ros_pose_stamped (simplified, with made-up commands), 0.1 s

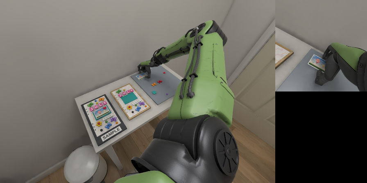R 468 -580 14, 5 20 -98, 97 -24 0, 33, tips 15 14 109, 15 80 110, 7 44 74, -10 40 66. Base. Head -51 48. Camera 99 -63 554, 42 -52 -75, -78 -63 0
pose: {position: {x: 0.4679, y: -0.5804, z: 0.0142}, orientation: {x: -0.782, y: -0.614, z: -0.084, w: 0.063}}
gripper: {position: 0.0327}
thumb: {thumb_x: 0.0151, thumb_y: 0.0141, thumb_z: 0.1087}
index: {index_x: 0.0153, index_y: 0.0797, index_z: 0.1102}
middle: {middle_x: 0.0066, middle_y: 0.0438, middle_z: 0.0744}
ring: {ring_x: -0.0100, ring_y: 0.0403, ring_z: 0.0658}
base: {forward: 0.0000, left: 0.0000, turn_left: 0.000}
head: {pan: -0.893, tilt: 0.841}

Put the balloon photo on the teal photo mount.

pose: {position: {x: 0.4741, y: -0.5818, z: 0.0018}, orientation: {x: -0.800, y: -0.596, z: -0.056, w: 0.039}}
gripper: {position: 0.0293}
thumb: {thumb_x: 0.0151, thumb_y: 0.0171, thumb_z: 0.1077}
index: {index_x: 0.0153, index_y: 0.0767, index_z: 0.1092}
middle: {middle_x: 0.0066, middle_y: 0.0438, middle_z: 0.0734}
ring: {ring_x: -0.0100, ring_y: 0.0403, ring_z: 0.0649}
base: {forward: 0.0002, left: 0.0000, turn_left: 0.000}
head: {pan: -0.891, tilt: 0.841}
